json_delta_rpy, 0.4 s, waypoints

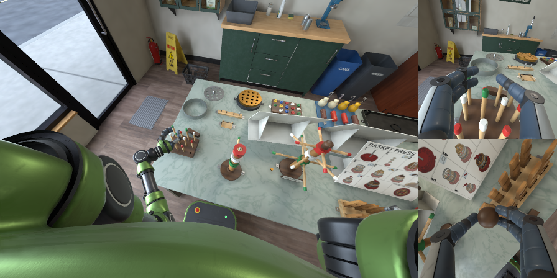R 269 -756 214, 51 -19 -84, -75 -57 -33, 28, tips 0 -23 145, 12 22 146, -12 22 146. L 505 305 201, 98 -9 -15, -9 -100 0, 31, tips 0 24 145, 12 -23 146, -12 -24 146. Base. Camera 97 11 898, 49 10 -86, 20 -98 0

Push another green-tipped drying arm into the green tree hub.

{"right": {"position": {"x": -0.1, "y": -0.2, "z": 0.0}, "grip": 0.10, "thumb": {"thumb_x": 0.0, "thumb_y": 20.8, "thumb_z": -7.8}, "index": {"index_x": 0.0, "index_y": -14.0, "index_z": -4.0}, "middle": {"middle_x": 0.0, "middle_y": -17.9, "middle_z": -6.0}}, "left": {"position": {"x": 1.9, "y": 2.1, "z": -58.1}, "rotation": {"roll": -0.1, "pitch": -0.9, "yaw": 0.7}, "thumb": {"thumb_x": 0.0, "thumb_y": -0.8, "thumb_z": 0.0}, "index": {"index_x": 0.0, "index_y": 0.5, "index_z": 0.4}, "middle": {"middle_x": 0.0, "middle_y": -0.1, "middle_z": -0.1}}}
